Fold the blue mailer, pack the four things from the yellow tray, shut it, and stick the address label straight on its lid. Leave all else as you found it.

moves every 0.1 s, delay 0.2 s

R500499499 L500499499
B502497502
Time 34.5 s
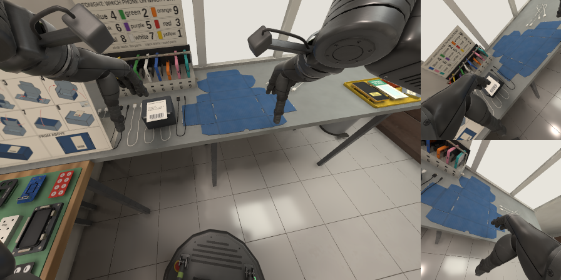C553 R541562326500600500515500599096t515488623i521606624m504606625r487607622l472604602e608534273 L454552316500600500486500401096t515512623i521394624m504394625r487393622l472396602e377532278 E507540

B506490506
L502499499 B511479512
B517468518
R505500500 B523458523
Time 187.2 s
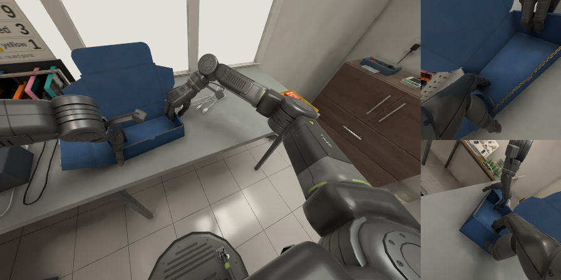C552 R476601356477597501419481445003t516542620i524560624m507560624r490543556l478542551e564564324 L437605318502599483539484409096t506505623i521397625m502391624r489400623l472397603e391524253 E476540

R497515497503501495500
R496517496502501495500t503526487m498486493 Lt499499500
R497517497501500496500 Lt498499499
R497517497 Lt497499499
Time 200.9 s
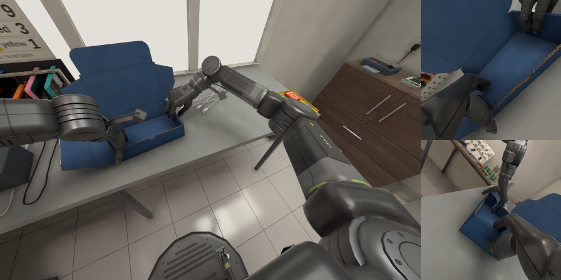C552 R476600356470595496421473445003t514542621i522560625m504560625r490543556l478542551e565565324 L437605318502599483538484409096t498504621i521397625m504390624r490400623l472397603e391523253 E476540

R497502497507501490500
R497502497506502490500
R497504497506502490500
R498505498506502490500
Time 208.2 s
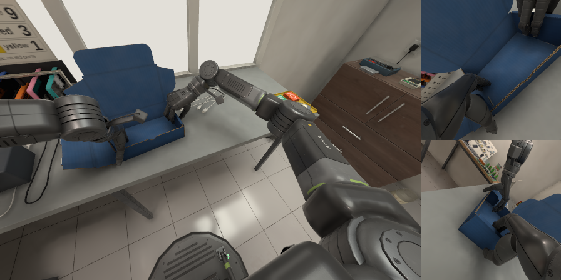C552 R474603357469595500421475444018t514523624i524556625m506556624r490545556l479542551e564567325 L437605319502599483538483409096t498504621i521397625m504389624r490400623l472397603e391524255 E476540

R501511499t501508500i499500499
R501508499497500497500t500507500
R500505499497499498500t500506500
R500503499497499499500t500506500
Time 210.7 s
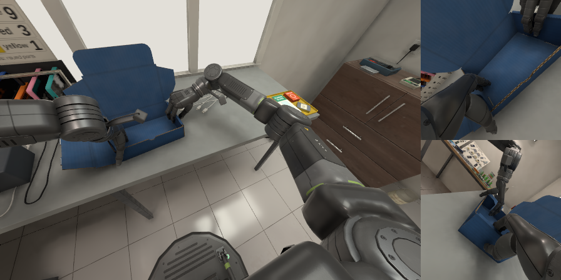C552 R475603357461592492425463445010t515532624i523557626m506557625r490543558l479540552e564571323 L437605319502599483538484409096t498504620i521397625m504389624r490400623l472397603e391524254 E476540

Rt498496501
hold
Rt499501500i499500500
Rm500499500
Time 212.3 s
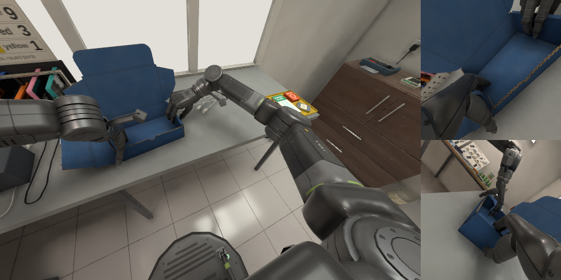C552 R474603357459591492426461445017t514526625i524559627m506557625r491543558l479540552e564572323 L437605319502599483538483409095t498503621i521397625m504389624r490401623l472397603e391524255 E476540

R500517499498499496500i500499500
Ri500499500
Ri500499500
hold
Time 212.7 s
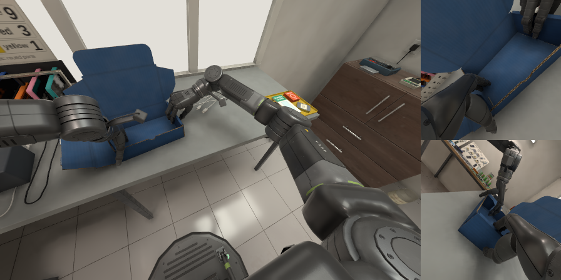C552 R474603357458591492426461445018t514526625i525560628m506556625r491543558l479540552e564572323 L437605319502599483538483409095t498503621i521397625m504389624r490401623l472397603e391524255 E476540

Ri500499500r500500501
Ri500499500r500500501
Rt500499500i499500500m500501500r500500501
Rt500498500i499500499m500502500r500500501
Rt500497500i499501499m500503500
Rt500496500i500503499m500504500
R499517498i499506499m500508500r500499502l500499502
Rt501501500i499506499r500497505l500499505
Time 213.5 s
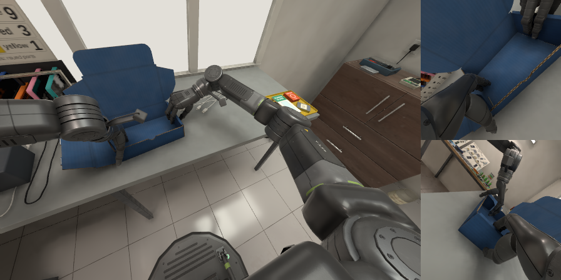C552 R475603357459591492426461445021t514524625i524562627m506558625r491543558l479540552e564572323 L437605319502599483538483409095t498503621i521397625m504389624r490401623l472397603e391524255 E476540

Rt501503500i500503499r499497506
Rt501505500i500500499r499499506
Rr499500507l500500502
Ri500499500r499500508l500500502
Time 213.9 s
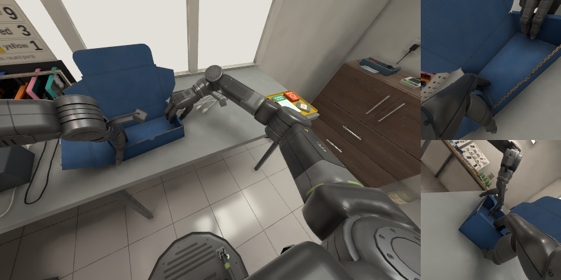C552 R475603357458591492426461445029t515523625i523568626m506566625r491541561l479539556e564572323 L437605319502598483538483409095t498503621i521397625m503389624r490401623l472397603e391524254 E476540

R497515497i500499500r499499507e495499501
R497511496499499494500r500500508l500500502
R497508496500500492500r500500507
R497504496501500492500r500500507
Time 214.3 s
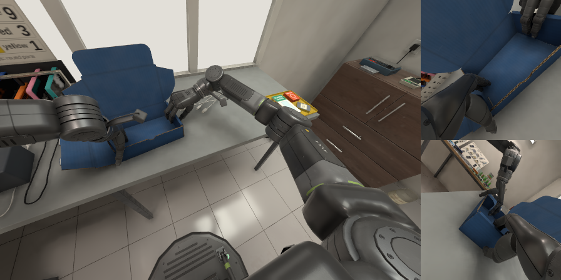C552 R475603357458590492426461446025t515527625i524567626m506566625r490540565l479539558e564571323 L437605319502598483538483409095t498503621i521397625m503390624r490401623l472397603e390524254 E476540

R497501496502500492500r500501506
R497499496503499492500r500501505
R498497497504500491500r500501502
R499496498505501491500r500501501
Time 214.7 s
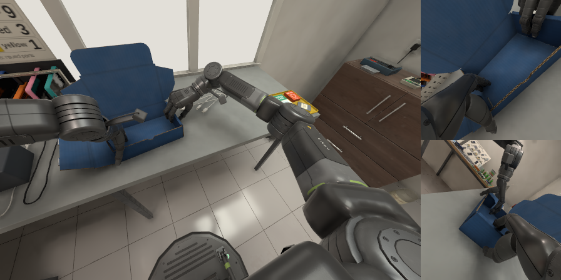C552 R475602356464593494423466446025t515527625i524566626m506566625r490539569l479539560e565568323 L437605319502599483538483409095t498503621i521397625m503390624r490401623l472397603e391524254 E476540

R499496498504501492500r500502500
hold
R500498499501500498500r500501498
Rr500499496
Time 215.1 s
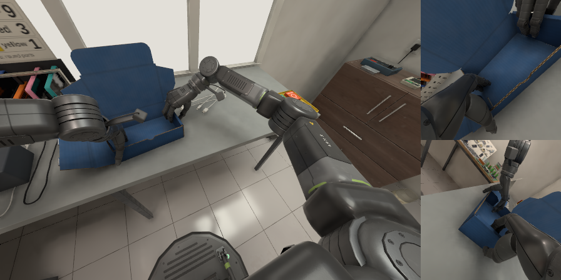C552 R476601356473596499420477445025t515527625i524566626m506566625r490540571l479539560e565564324 L437605318502599483538483409095t498503621i521397625m503390624r490401623l472397603e391523253 E476540

hold
R500500499t500503500i500496500m500498501r500499497
R500500497t500506500i500494500m500496501
R500500496500501500500i500494500m500496500
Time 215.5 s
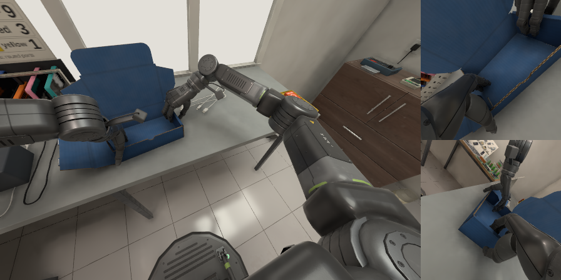C552 R476600356475597500419479445025t515527625i524566626m506566625r490540567l479539560e565564324 L437605318502598483538483409095t498503621i521397625m503390624r490401623l472397603e391523253 E476540

R500500495500502500500t500505500i500494500m500494500 L501502498
R500500495500502500500t500505500i500494500m500494500
Rt500505500i500494500m500495500
R500500498500501500500t500505500i500493500m500494500
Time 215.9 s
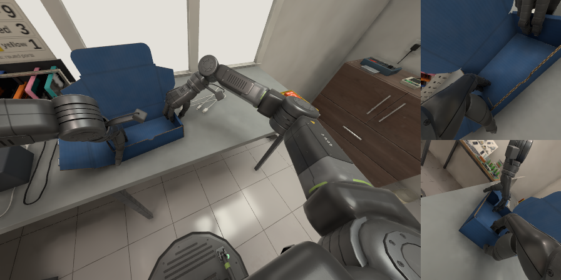C552 R476600355475597501419479446014t515533625i524560626m506562625r490540566l479539560e566564324 L437605318502598483538483409095t498503621i521397625m503390624r490401623l472397603e391523253 E476540

Rt500500499i500499499m500494499
Rt500507498i499495498m500497499
R502501499t502518494i498492496m500495496r500500498l500500498 L501502499
R503500498500501500500t503527489i497487495m499491494r500500497l501500497 L502502500
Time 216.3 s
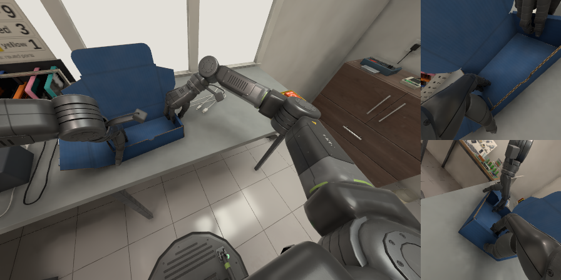C552 R475600354475597501418479447007t515534625i524556627m506556626r490540566l479539560e567564324 L437605318502598483538483409095t498503621i521397625m503390624r490401623l472397603e391523253 E476540

R505500497500502500500t503527489i497486495m499489494r500500497 L503502500
R506499497500503500500i497485494r500500497l501501497 L504502500
R507499496500503500500r500500497 L506502500
R509499496500503500500r500500497l500500498 L507502501
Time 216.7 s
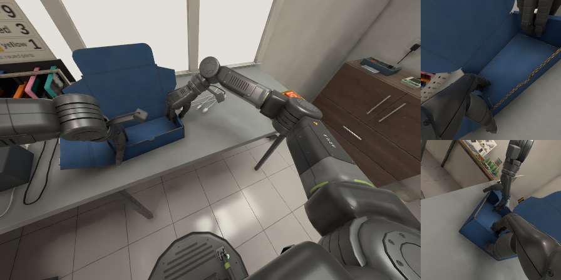C552 R476601354475597501417479448004t515537624i524556626m506556625r490540564l479539557e568564323 L438605319502598483538483409095t498503621i521397625m503390624r490401623l472397603e391523254 E476540

R511500495500504500500r500500497l500500498 L508502502
R512500495500504500500 L509502502
R513500494500505500500r500501497l500501498 L509502502
R513499494500505500500 L509502502
